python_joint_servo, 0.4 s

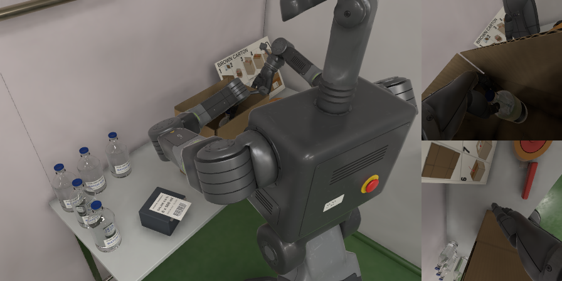R joints 54 27 -24 53 72 -96 100, 586 -217 981, 5 96 -29, -1 -29 -96, 28, tips 55 104 74, 26 140 101, 4 154 102, -18 145 97, -40 123 85. L joints 65 1 -81 76 25 -66 62, 542 -127 942, 13 -4 -99, -94 31 -14, 27, tips 15 -26 124, 24 -67 126, 6 -69 126, -10 -42 56, -22 -42 51. Torso joints 379. Base. Camera -367 460 1705, 67 -37 -64, -49 -87 -2
right.servo_j([0.941, 0.472, -0.425, 0.926, 1.258, -1.675, 1.737])
right.gripper.move(0.028)
right.move_thumb(0.055, 0.104, 0.074)
right.move_index(0.026, 0.140, 0.101)
right.move_middle(0.004, 0.154, 0.102)
right.move_ring(-0.018, 0.145, 0.097)
right.move_little(-0.040, 0.123, 0.085)
left.servo_j([1.130, 0.026, -1.408, 1.323, 0.431, -1.157, 1.077])
left.gripper.move(0.027)
left.move_thumb(0.015, -0.026, 0.124)
left.move_index(0.024, -0.067, 0.126)
left.move_middle(0.006, -0.069, 0.126)
left.move_ring(-0.010, -0.042, 0.056)
left.move_little(-0.022, -0.042, 0.051)
torso.move(0.379)
base.move(0.000, 0.000, 0.000)

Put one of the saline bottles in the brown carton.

right.servo_j([0.943, 0.471, -0.426, 0.922, 1.258, -1.674, 1.735])
right.move_index(0.027, 0.143, 0.097)
right.move_ring(-0.017, 0.145, 0.097)
right.move_little(-0.039, 0.123, 0.085)
left.servo_j([1.129, 0.024, -1.408, 1.315, 0.432, -1.153, 1.074])
left.gripper.move(0.050)
left.move_thumb(0.015, -0.016, 0.124)
left.move_index(0.024, -0.078, 0.126)
left.move_middle(0.006, -0.085, 0.124)
left.move_ring(-0.010, -0.040, 0.062)
left.move_little(-0.021, -0.039, 0.057)
